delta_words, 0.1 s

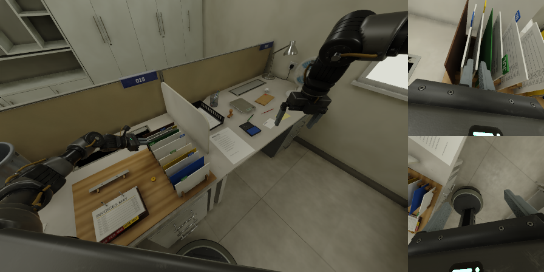R 347 348 399, 0 100 0, 99 0 -12, 110. L -342 629 554, 68 53 51, 60 0 -80, 13. Base. Camera 777, 0 72 69, 100 0 0

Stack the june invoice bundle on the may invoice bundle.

R right 0 L right 0 close 13 B500500500
